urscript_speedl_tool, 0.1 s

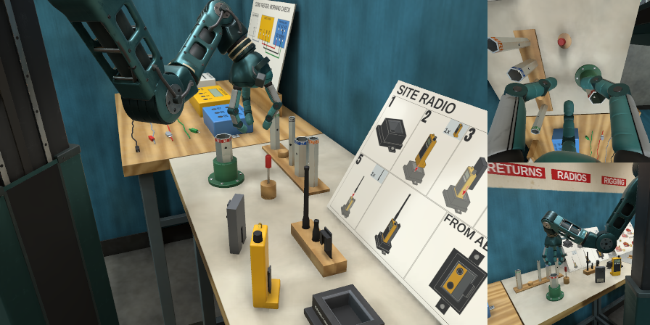R 5 325 925, 2 100 -1, -96 2 29, 44, tips 0 -31 152, 26 15 152, -26 15 152. Base. Camera 482, -2 42 91, 100 5 0

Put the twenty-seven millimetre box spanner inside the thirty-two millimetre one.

speedl(in_tool([-0.133, -0.205, 0.019, -0.10, -0.04, 0.85]), a=5)
rq_move(179)
set_thumb([0.000, 0.000, 0.000])
set_index([0.000, 0.000, 0.000])
set_middle([0.000, 0.000, 0.000])
set_base([0.000, 0.000, 0.00])
